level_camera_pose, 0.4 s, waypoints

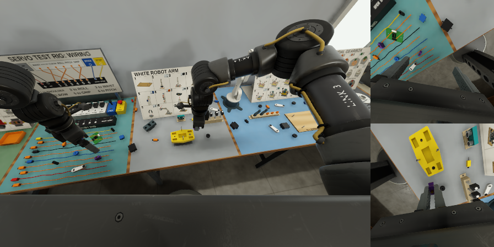R 59 522 344, 0 100 0, 4 0 100, 11. L -405 465 233, 0 100 0, 78 0 -62, 110. Base. Head 0 55. Camera 1475, 0 82 57, 100 0 0
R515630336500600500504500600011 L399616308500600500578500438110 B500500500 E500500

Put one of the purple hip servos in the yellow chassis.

R508643335500600500485500599000
